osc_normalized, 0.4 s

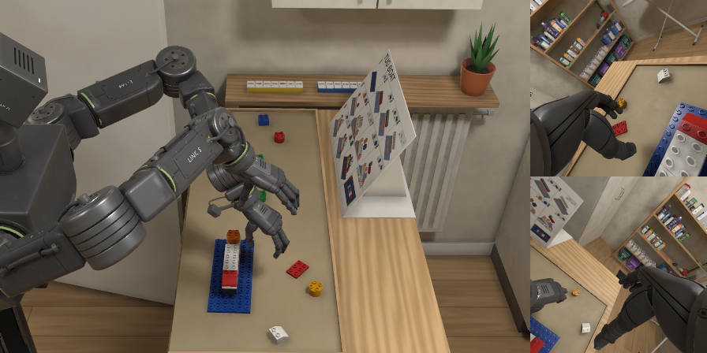R 537 -10 331, 0 0 -100, 100 0 0, 81, tips 13 -10 103, 18 89 104, 3 90 105, -11 90 102, -24 88 86. L 534 88 110, -1 0 -100, -92 40 1, 50, tips 13 -8 104, 20 -70 105, 5 -70 105, -8 -34 55, -18 -33 50. Base. Camera 529 -952 1172, 0 77 -64, 100 1 1

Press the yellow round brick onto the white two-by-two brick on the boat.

[0.000, 0.000, 0.000, 0.000, 0.000, 0.000, -1.00, 0.000, 0.000, 0.000, 0.000, 0.000, 0.000, 0.000, 0.000, 0.000, 0.000, 0.000, 0.000, 0.000, 0.000, 0.000, 0.316, -0.105, -0.062, -0.003, -0.009, -0.413, -0.24, 0.000, 0.000, 0.000, 0.000, 0.000, 0.000, 0.000, 0.000, 0.000, 0.000, 0.000, 0.000, 0.000, 0.000, 0.000, 0.000, 0.000, 0.000]
